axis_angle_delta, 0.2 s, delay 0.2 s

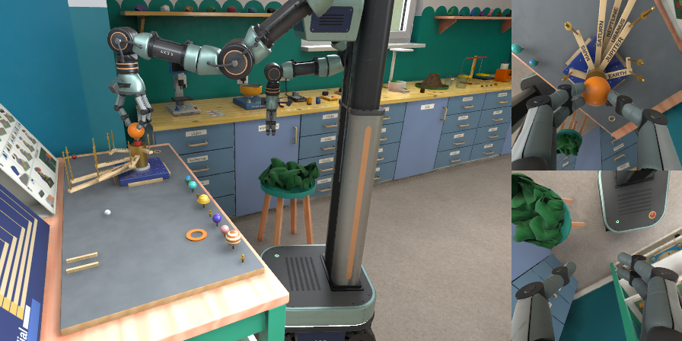R 175 -255 46, 0 -3 -100, 13 99 -3, 60, tips 0 -39 146, 12 38 146, -12 38 146. L 621 154 185, 0 0 -100, 93 -38 0, 31, tips 0 24 144, 12 -24 146, -12 -24 146. Base. Camera 292 1215 477, -3 -92 -39, -100 3 1

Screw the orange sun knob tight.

right position: 0.0 0.0 0.0; gripper: 6.0; thumb: 0.0 0.0 0.0; index: 0.0 0.1 0.0; middle: 0.0 0.1 0.0
left position: -0.1 -0.1 -0.1; rotation: 0.00 0.00 -1.00 35.4; gripper: 1.5; thumb: 0.0 -0.4 -0.1; index: 0.0 0.4 0.0; middle: 0.0 0.4 -0.1
base: 0.0 0.0 0.0
